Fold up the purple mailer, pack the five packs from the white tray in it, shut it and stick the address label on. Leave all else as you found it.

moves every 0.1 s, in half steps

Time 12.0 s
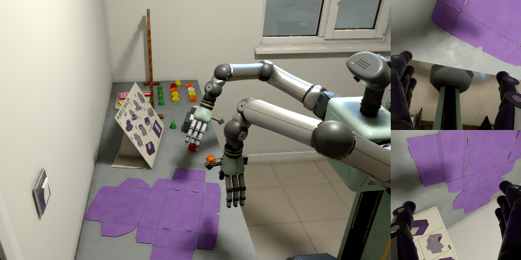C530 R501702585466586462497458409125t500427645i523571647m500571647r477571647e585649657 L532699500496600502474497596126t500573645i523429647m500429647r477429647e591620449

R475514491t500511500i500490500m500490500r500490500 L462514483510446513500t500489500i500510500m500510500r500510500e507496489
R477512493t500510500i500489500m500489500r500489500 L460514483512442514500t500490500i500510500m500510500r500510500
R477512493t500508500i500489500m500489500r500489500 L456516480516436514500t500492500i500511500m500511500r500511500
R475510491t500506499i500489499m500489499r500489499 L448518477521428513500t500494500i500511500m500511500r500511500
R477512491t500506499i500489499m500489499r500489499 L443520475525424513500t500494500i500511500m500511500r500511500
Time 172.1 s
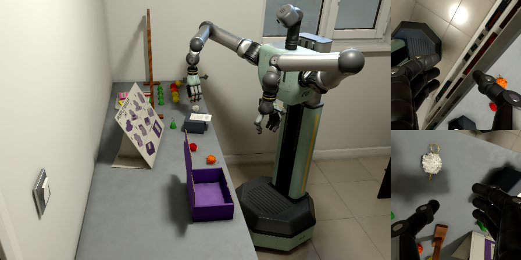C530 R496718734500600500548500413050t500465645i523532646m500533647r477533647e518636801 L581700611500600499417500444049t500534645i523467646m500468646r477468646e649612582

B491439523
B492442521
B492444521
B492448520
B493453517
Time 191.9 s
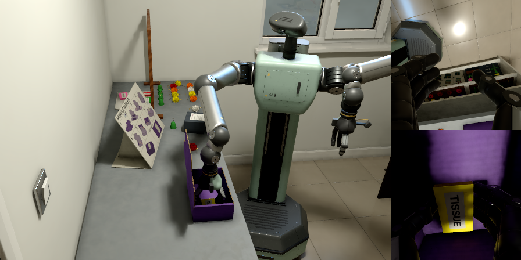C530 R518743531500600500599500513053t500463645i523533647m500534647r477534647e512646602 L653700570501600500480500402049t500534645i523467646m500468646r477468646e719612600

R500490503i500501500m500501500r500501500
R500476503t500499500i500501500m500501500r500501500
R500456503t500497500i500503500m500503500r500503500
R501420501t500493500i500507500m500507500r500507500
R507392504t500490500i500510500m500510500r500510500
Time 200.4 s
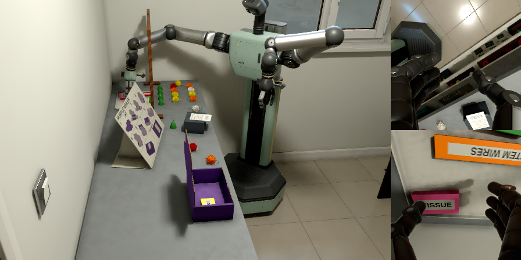C530 R391735789486599494531499405093t500444645i523554647m500554647r477554647e459650839 L591700675501600499444500417049t500534645i523467646m500468646r477468646e664612676

R461496524504506489500
R467496522506504489500
R468496523506506489500
R468498525506506489500
R475496516505504493500
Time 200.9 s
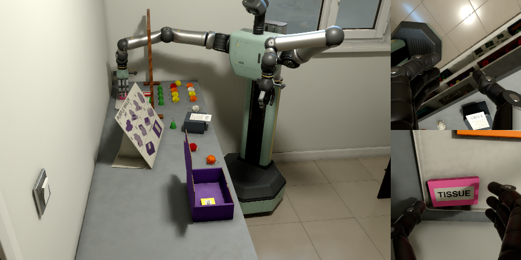C530 R382734795495600499527500404093t500444645i523554647m500554647r477554647e455649819 L591700675501600499444500417049t500534645i523467646m500468646r477468646e664612676

hold
hold
hold
hold
hold
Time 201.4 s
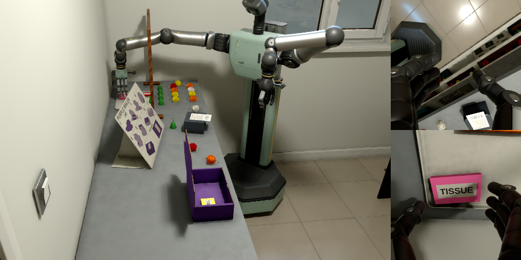C530 R381734796496600499526500403093t500444645i523554647m500554647r477554647e455650813 L591700675501600499444500417049t500534645i523467646m500468646r477468646e664612677

hold
R506498500
R508496501
R506496500
hold
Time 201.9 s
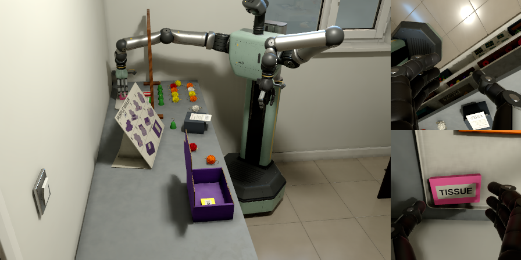C530 R381734795496600500526501403093t500444645i523554647m500554647r477554647e455650814 L591700675501600499444500417049t500534645i523467646m500468646r477468646e664612677

hold
R504498501
R504502501501500498500
R506506502
R506508500499500497500
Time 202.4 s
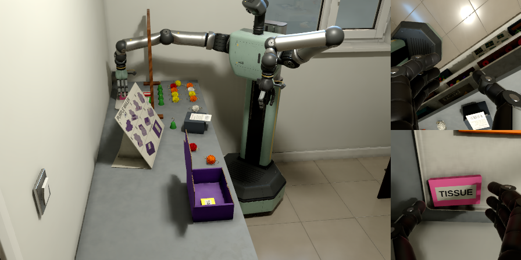C530 R381735795497600500526500403093t500444645i523554647m500554647r477554647e455651812 L591700675501600499444500417049t500534645i523467646m500468646r477468646e664612677

R506508500
R506508500501498498500
R506508502501500498500
R504508499501500498500
R506508500
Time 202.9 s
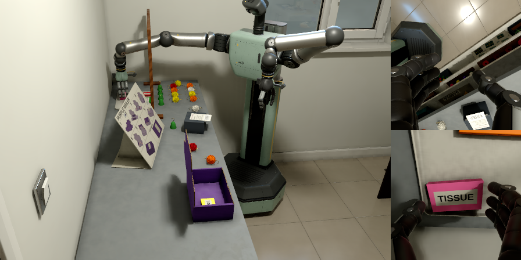C530 R382738795499600500526500403093t500444645i523554647m500554647r477554647e455654809 L591700675501600499444500417049t500534645i523467646m500468646r477468646e664612677

R504508499
R506508502
R504508501
R504508501
R504508501
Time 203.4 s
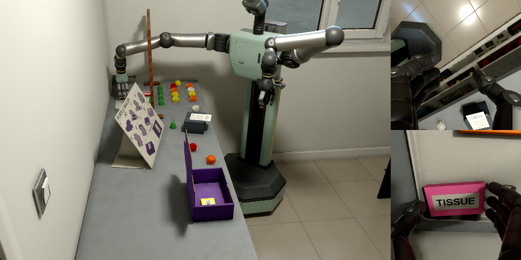C530 R382741795500600500526500404093t500444645i523554647m500554647r477554647e455655809 L591700675501600499444500417049t500534645i523467646m500468646r477468646e664612677

R504508501
R504510501
R504512501
R504512501
hold
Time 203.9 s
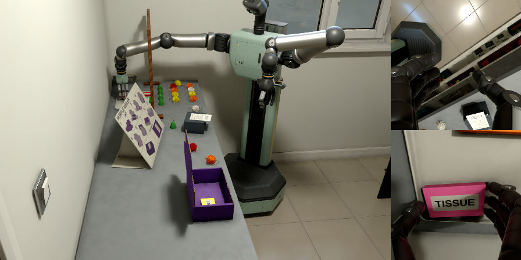C530 R382742795499600502526502404094t500442644i523554647m500554647r477554647e455656808 L592700675500600500444500417049t500534645i523467646m500468646r477468646e664612676

hold
Rt500504501
Rt500507501i500497500m500496500r500496500
Rt500508501i500495500m500495500r500495500
R503510503t500506501
Ri500495500m500495500r500495500
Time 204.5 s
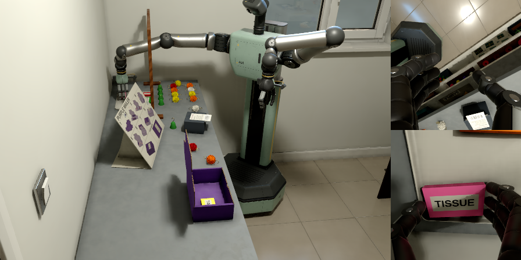C530 R382742795498600502526502404088t500444644i523551647m500550647r477550647e455656808 L591700675501600500444500417049t500534645i523467646m500468646r477468646e664612676

Ri500495500m500495500r500495500
Rt500505501i500495500m500495500r500495500
Rt500501501i500495500m500495500r500495500
Rt500506501i500499500m500499500r500499500
Rt500511501i500497500m500497500r500497500
Rt500517501i500495500m500495500r500495500
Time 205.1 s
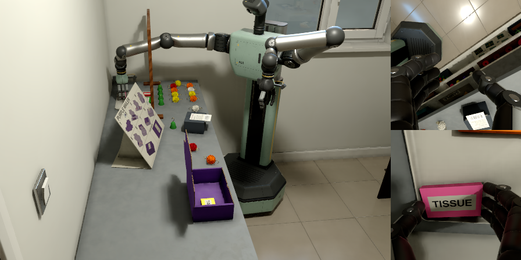C530 R382742795499600502526502404085t500443644i523547647m500546647r477546647e455656808 L591700675501600500444500417049t500534645i523467646m500468646r477468646e664612676

R503508503t500518501m500494500r500494500
R503504503t500519500i500492500m500492500r500492500
R504494501
R504482501t500515501i500493500m500493500r500493500
R504470501t500511501i500495500m500495500r500495500
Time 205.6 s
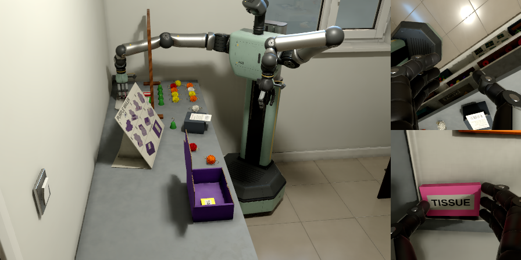C530 R382740795499600501526501404073t500453645i523543647m500543647r477543647e455655808 L591700675501600499444500417049t500534645i523467646m500468646r477468646e664612676

R506460502t500509500i500495500m500495500r500495500
R506462500t500510500i500494500m500494500r500494500
R506472500t500511499
R504486499t500513499i500493499m500493499r500493499
Rt500514499
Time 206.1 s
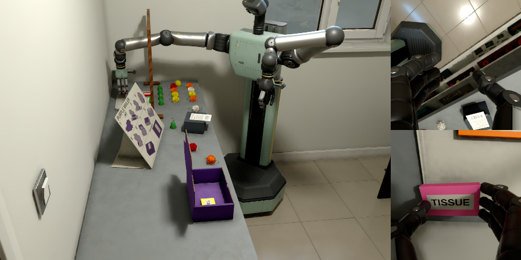C530 R382733795499600500526500404072t500452645i523543647m500543647r477542647e455652808 L591700675501600499444500417049t500534645i523467646m500468646r477468646e664612677

Ri500492499m500492499r500492499
R506496502
R506496502
hold
hold
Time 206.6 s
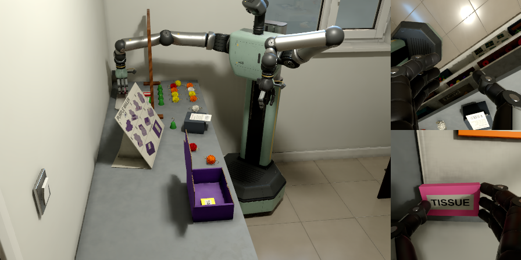C530 R382733795499600500526500404072t500452645i523542646m500542646r477542646e455652809 L591700675501600499444500417049t500534645i523467646m500468646r477468646e664612677

Rt500510500i500495500m500495500r500495500
Rt500503500i500499500m500499500r500499500
Rt500499500i500501500m500501500r500501500
hold
Rt500499500i500501500m500501500r500501500
Rt500496500i500506500m500506500r500507500
Rt500492500i500510500m500510500r500510500
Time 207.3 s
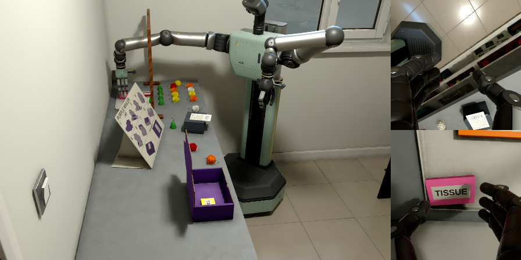C530 R382733795499600500526500404075t500451645i523544647m500544646r477544646e455652809 L591700675501600499444500417049t500534645i523467646m500468646r477468646e664612677

Rt500491500i500511500m500511500r500511500
Rt500494500
Rt500498500
hold
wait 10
R506496502
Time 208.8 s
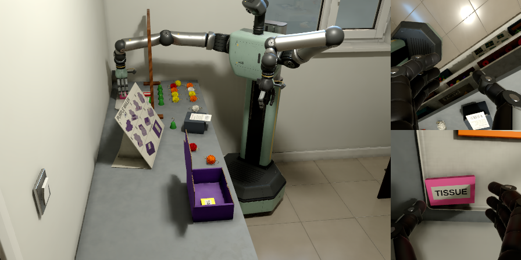C530 R382733795499600500526500404092t500444645i523555647m500554647r477554646e455652809 L591700675501600499444500417049t500534645i523467646m500468646r477468646e664612677

hold
hold
hold
hold
R504502501
R505506504
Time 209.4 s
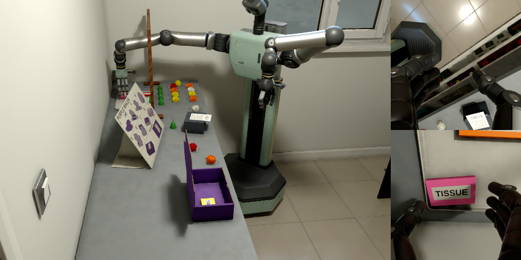C530 R382734796499600500526500404092t500444645i523555647m500554647r477554646e455652809 L591700675501600499444500417049t500534645i523467646m500468646r477468646e664612677

R504508506
R504508506
R502508505
R502506505
R504506506
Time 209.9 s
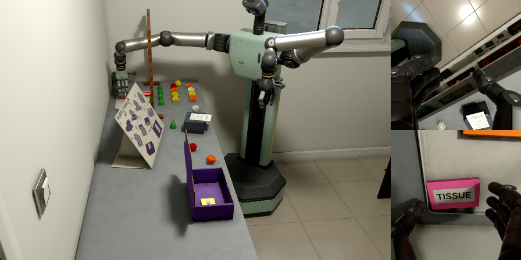C530 R382736797499600500526500404092t500444645i523555647m500554647r477554646e455653810 L591700675501600499444500417049t500534645i523467646m500468646r477468646e664612677

R505508504
R505508504
R503508503
R503508503
R504508501
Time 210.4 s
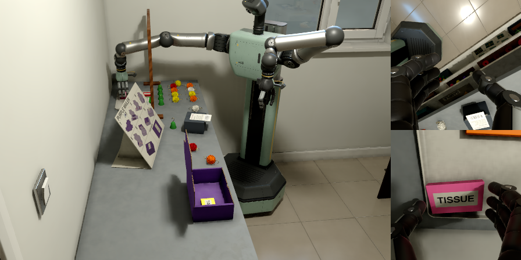C530 R382739798500600500526500404092t500444645i523555647m500554647r477554646e455654810 L591700675501600499444500417049t500534645i523467646m500468646r477468646e664612677

R504508501
R504508501
R504508499
R504508499
R504508501
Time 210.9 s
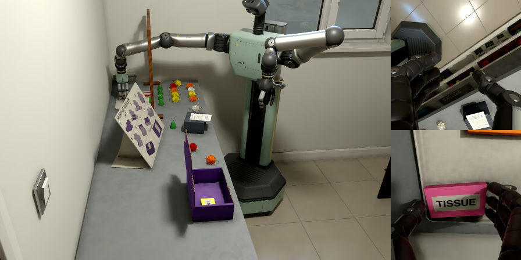C530 R382742798499600500526500404094t500443645i523555647m500554646r477554646e455656810 L591700675501600499444500417049t500534645i523467646m500468646r477468646e664612676

R504508501
R504506499t500501500
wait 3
Rt500502500i500498500m500498500r500497500
Ri500495500m500495500r500495500
hold
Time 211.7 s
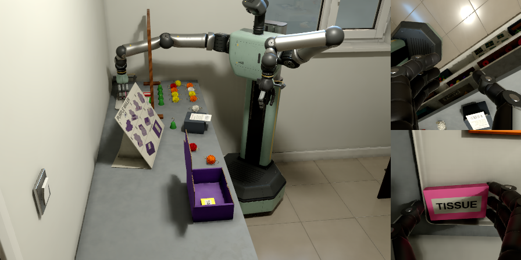C530 R382743798500600500526500404094t500442645i523554646m500554646r477553646e455657811 L591700675501600499444500417049t500534645i523467646m500468646r477468646e664612676

Rt500502500i500494500m500494500r500494500
Rt500506501i500498501m500498501r500498501
Rt500512501i500497501m500496501r500496501
Rt500518501i500494501m500494501r500494501
R504500501i500493500m500493500r500493500
Ri500491500m500492500r500492500
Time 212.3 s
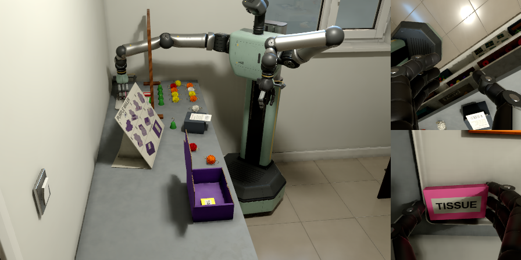C530 R382743798500600499526500403091t500444645i523553647m500552647r477552647e455657811 L591700675501600499444500417049t500534645i523467646m500468646r477468646e664612676

R504496499
R504488501
R504478501
R504466501
R506462500
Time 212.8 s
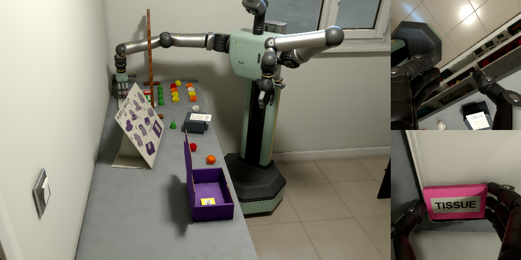C530 R382740798500600500526500404088t500445645i523551646m500551646r477551646e455655811 L591700675501600499444500417049t500534645i523467646m500468646r477468646e664612677

R506474500
hold
R504496501
hold
hold
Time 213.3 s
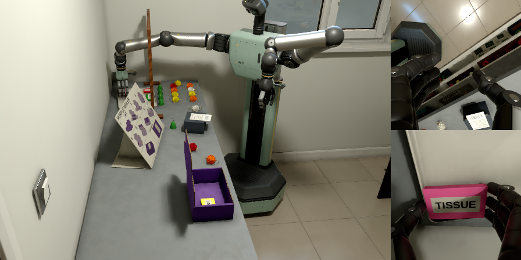C530 R382737798500600500526500403088t500445645i523551646m500551646r477550646e455653811 L591700675501600499444500417049t500534645i523467646m500468646r477468646e664612677

hold
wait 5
R504482499
R504468499
R504474499
R506488500
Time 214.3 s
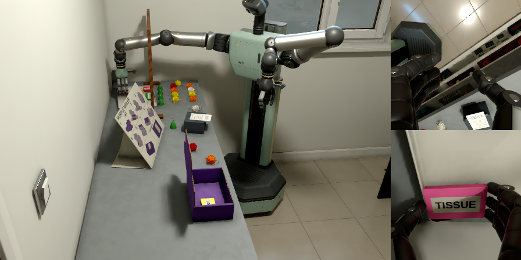C530 R382733797499600500526500403088t500445645i523551646m500551646r477550646e455652810 L591700675501600499444500417049t500534645i523467646m500468646r477468646e664612677

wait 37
Rm500493500
hold
hold
hold
hold
hold
hold
hold
hold
hold
hold
hold
hold
hold
hold
hold
hold
hold
hold
hold
hold
hold
hold
hold
hold
Rm500493501
hold
hold
hold
hold
hold
hold
hold
hold
hold
hold
hold
hold
hold
hold
hold
hold
Rm500493500
hold
hold
hold
hold
hold
hold
hold
hold
hold
hold
hold
hold
hold
hold
hold
hold
hold
hold
hold
hold
hold
hold
hold
hold
hold
Rr500493501
hold
hold
Rr500493500
hold
hold
Rt500514500i500492501
hold
R504498501
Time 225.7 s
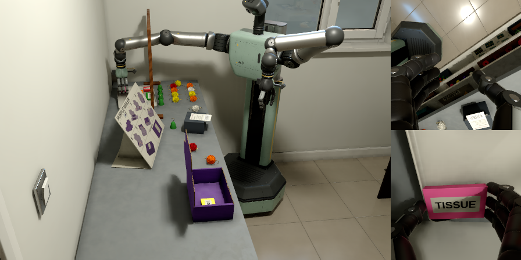C530 R382733797499600500526500403088t500445645i523551647m500551647r477550647e455652810 L591700675501600499444500417049t500534645i523467646m500468646r477468646e664612677

R504514501
R506530502
R506536502
R504530501
R504520501
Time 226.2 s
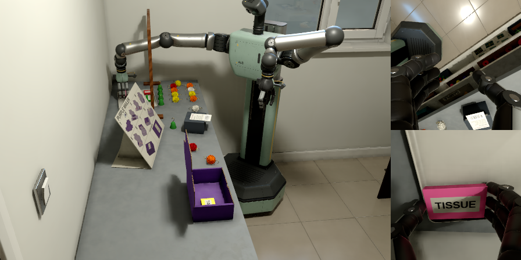C530 R382741798500600500526500404088t500445645i523551647m500551647r477550647e455655810 L591700675501600499444500417049t500534645i523467646m500468646r477468646e664612677

R504510499
R504502499
hold
R504496501
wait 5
Rt500509500i500495500m500495500r500496500
Rt500502500i500499500m500499500r500499500
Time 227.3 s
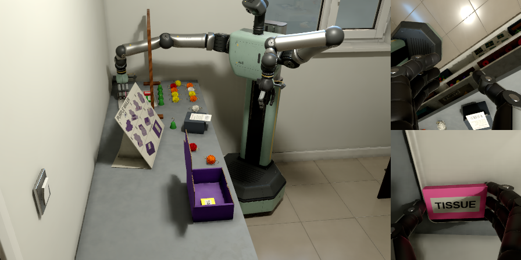C530 R382743797500600500526500404089t500445645i523551647m500551647r477550647e455657810 L591700675501600499444500417049t500534645i523467646m500468646r477468646e664612676

Rt500499500i500501500m500501500r500501500
hold
Rt500499500i500501500m500501500r500501500
Rt500499500i500501500m500501500r500501500
Rt500496500i500504500m500504500r500504500
Rt500494500i500507500m500507500r500508500
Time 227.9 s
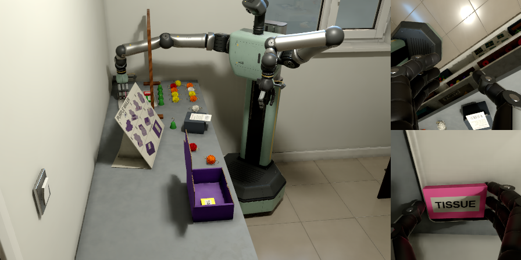C530 R382743797500600500526500404093t500442645i523553647m500553647r477552647e455657810 L591700675501600499444500417049t500534645i523467646m500468646r477468646e664612676

Rt500495500
Rt500498500
Rm500502500
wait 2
R504496499
R504494499
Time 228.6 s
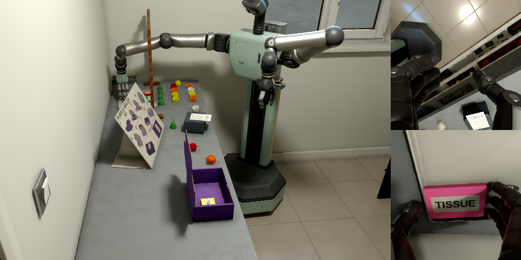C530 R382743797500600500526500404103t500439645i523559647m500559647r477559647e455657810 L591700675501600499444500417049t500534645i523467646m500468646r477468646e664612676

R504492501
R504488501
R504480499
R506472500
R506466502
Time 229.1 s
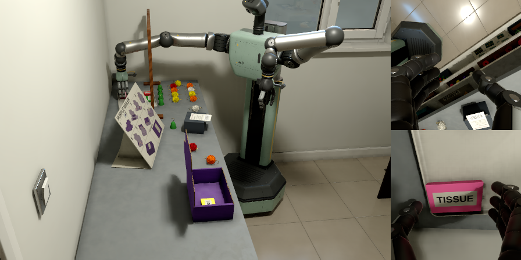C530 R382738797499600500526500404103t500439645i523559647m500559647r477559647e455655810 L591700675501600499444500417049t500534645i523467646m500468646r477468646e664612677

R504464501
R504470499
R504478499
R506488500
hold
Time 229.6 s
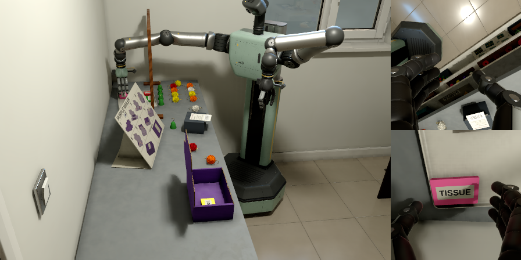C530 R382732797499600500526500404103t500439645i523559647m500559647r477559647e455652809 L591700675501600499444500417049t500534645i523467646m500468646r477468646e664612676

hold
hold
R513504469
R520512439
R522518432
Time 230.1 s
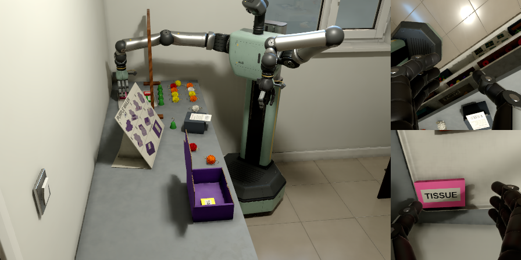C530 R384735789499600500526500404103t500439645i523559647m500559647r477559647e455652809 L591700675501600499444500417049t500534645i523467646m500468646r477468646e664612677

R521522442
R514524467
R506522489
R504512501
hold
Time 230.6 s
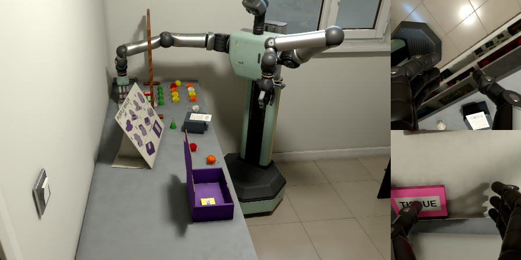C530 R386740783500600500526500404103t500439645i523559647m500559647r477559647e455654807 L591700675501600499444500417049t500534645i523467646m500468646r477468646e664612677

hold
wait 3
R504498501
R504500501
hold
R506500496
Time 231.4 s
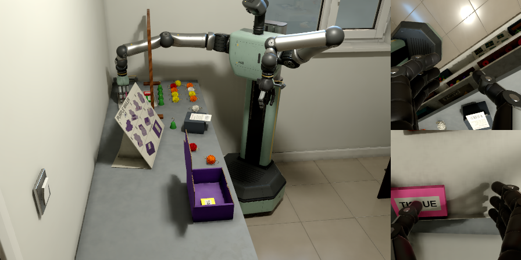C530 R386740783499600500526500404103t500439645i523559647m500559647r477559647e455654807 L591700675501600499444500417049t500534645i523467646m500468646r477468646e664612677

R509500493
R512500490
R513498488
R514498484
R512498483t500502501
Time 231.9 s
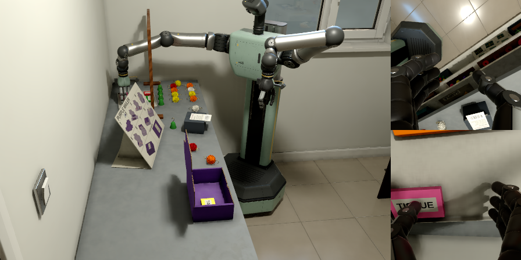C530 R388741779499600500526501404105t500437645i523559647m500559647r477559647e455653809 L591700675501600499444500417049t500534645i523467646m500468646r477468646e664612676

R512498485t500503501
R511498487
R509500493
Rt500503500
Rt500504500
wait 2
R506500494
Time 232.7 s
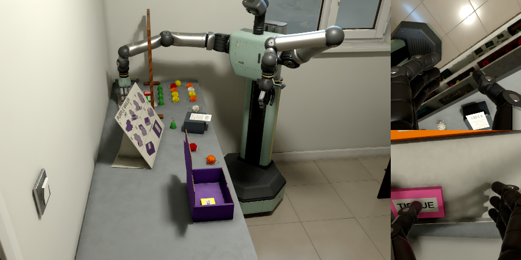C530 R390741777499600501526501404103t500438645i523559647m500559647r477559647e455653809 L591700675501600499444500417049t500534645i523467646m500468646r477468646e664612676

R509500488
R509500486t500503501
R509498488
R507488492
R501476503t500503501
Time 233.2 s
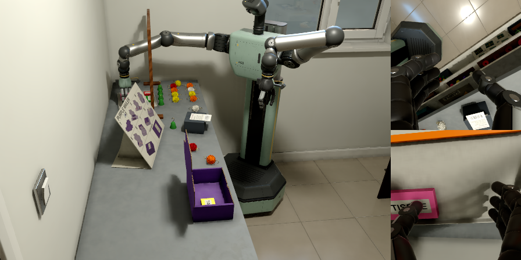C530 R391740774499600501526501404102t500439645i523559647m500559647r477559647e455653808 L591700675501600499444500417049t500534645i523467646m500468646r477468646e664612676

R493476531t500499500
R485482558498502499500
R481488572
R481492570499502497500
R490494545
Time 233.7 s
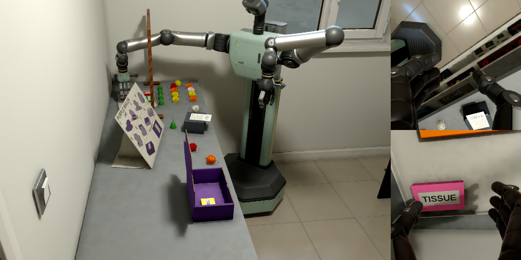C530 R386736788500600499525499403102t500439645i523559647m500559647r477559647e455652812 L591700675501600499444500417049t500534645i523467646m500468646r477468646e664612677

hold
R504496501
hold
R503500503t500501500i500499500m500499500r500499500
R498508512i500501500m500501500r500501500
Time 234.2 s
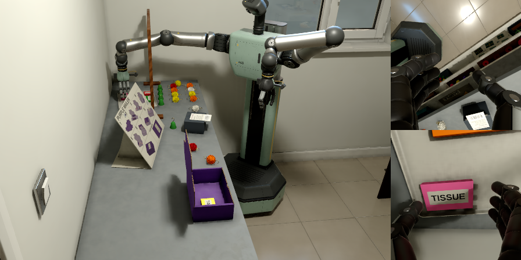C530 R386736790501600499525499403102t500439645i523559647m500559647r477559647e455653811 L591700675501600499444500417049t500534645i523467646m500468646r477468646e664612676

R495516519t500504500i500499500m500498500r500498500
R497518514t500501500m500499500r500499500
R502518507i500501500m500501500r500501500
R504514501t500505500i500498500m500498500r500498500
R506510502t500499500i500499500m500499500r500499500
